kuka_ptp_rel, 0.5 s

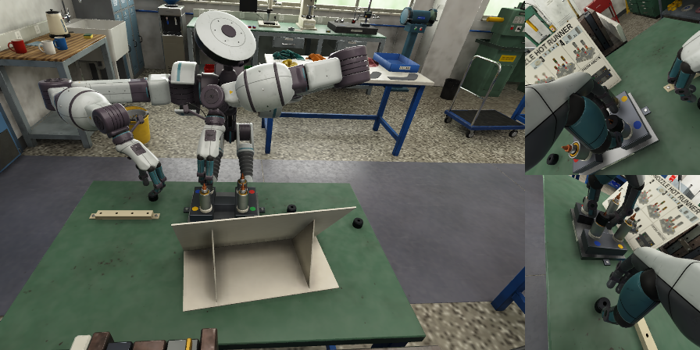R joints 126 80 -81 130 95 -59 0, 587 -260 65, 0 0 -100, 64 77 0, 39, tips 21 29 153, 34 88 155, 9 88 154. L joints 160 26 -106 128 75 -77 104, 603 -62 122, 0 -2 -100, -100 1 0, 39, tips 21 -28 153, 34 -88 154, 9 -88 154. Torso joints 249. Base. Camera 1422 32 717, -81 9 -58, 7 100 6

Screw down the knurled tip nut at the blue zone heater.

R: PTP_REL {A1 0.05, A2 -0.08, A3 0.03, A4 0.02, A5 -0.04, A6 -0.08, A7 0.12}
R: GRIP(39.0)
L: PTP_REL {A1 -0.99, A2 -12.54, A3 -0.21, A4 -13.61, A5 22.47, A6 -22.52, A7 44.62}
L: GRIP(39.3)
